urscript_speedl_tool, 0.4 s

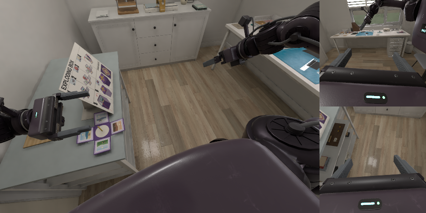R 256 317 479, -31 73 61, 89 0 46, 110. L -225 297 196, 95 7 31, 30 14 -94, 110. Base. Camera 640, 0 82 58, 100 0 0

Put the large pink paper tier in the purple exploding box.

speedl(in_tool([0.000, -0.001, 0.000, 0.00, 0.00, 0.00]), a=5) # right
rq_move(0) # right
speedl(in_tool([0.000, 0.000, -0.001, 0.00, 0.00, 0.00]), a=5) # left
rq_move(0) # left
set_base([-0.008, 0.070, -0.198])
